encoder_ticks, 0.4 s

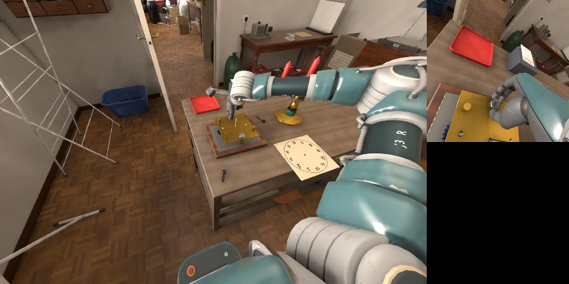R joints 115 59 -124 107 -118 63 -103, 578 -279 929, -2 0 -100, 94 -35 -1, 17, tips 14 32 124, 24 64 125, 6 63 125, -10 43 56, -22 42 51. Torso joints 637. Base. Head -20 50. Camera 125 -31 1353, 60 -22 -77, -34 -94 0
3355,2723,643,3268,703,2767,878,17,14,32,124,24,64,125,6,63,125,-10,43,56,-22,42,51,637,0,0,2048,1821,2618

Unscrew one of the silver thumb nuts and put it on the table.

3350,2788,655,3238,830,2591,480,3,14,33,124,24,63,125,6,62,125,-10,43,55,-22,42,51,637,0,0,2048,1821,2617
